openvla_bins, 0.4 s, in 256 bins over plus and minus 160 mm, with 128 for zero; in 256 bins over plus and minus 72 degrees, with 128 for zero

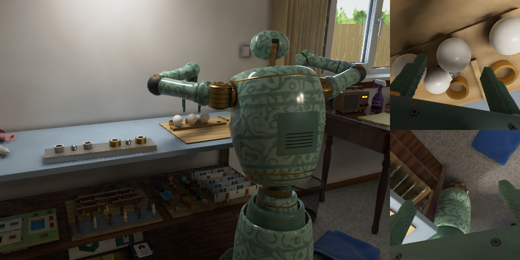R 594 -193 1927, -2 96 28, 100 3 -5, 110. L -18 -110 1839, 0 96 28, -99 -4 14, 72. Base. Camera 522, 1 -96 -28

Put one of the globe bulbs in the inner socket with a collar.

128 128 128 128 128 128 255 129 145 133 128 128 128 166 128 128 128
